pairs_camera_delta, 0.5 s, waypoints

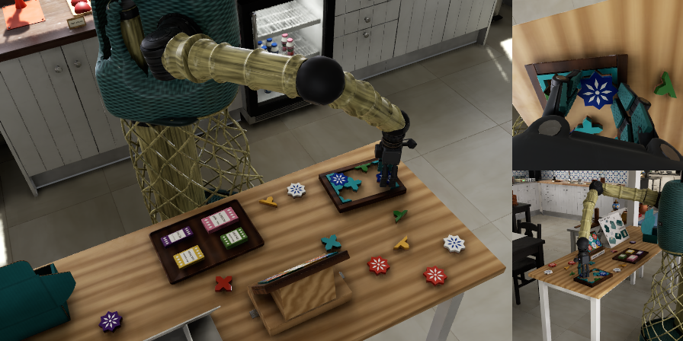R 443 16 1800, 6 71 70, -7 71 -71, 63. Base. Camera 2134, -6 -71 -70

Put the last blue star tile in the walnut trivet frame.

position x=-1 y=+3 z=+1 rotation rx=+0.0 ry=+0.0 rz=-0.2 grip=-11 | base forward=+0 left=+0 turn_left=+0.0
